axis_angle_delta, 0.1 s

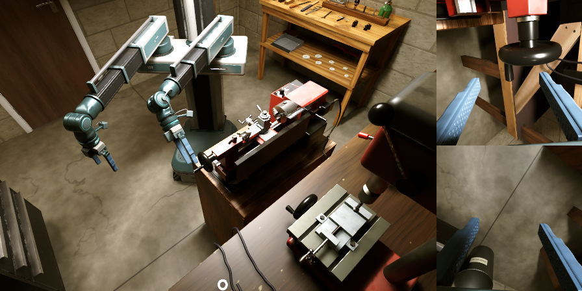R 745 -233 156, 0 0 -100, 31 95 0, 80. L 745 132 227, 50 50 -70, 50 49 71, 80. Camera 1275 336 942, -64 -12 -76, -12 99 -5

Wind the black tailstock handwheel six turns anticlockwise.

right position: 0.0 0.0 0.0
left position: 1.5 1.5 -2.2; rotation: -0.70 0.71 -0.01 7.7; gripper: 4.5
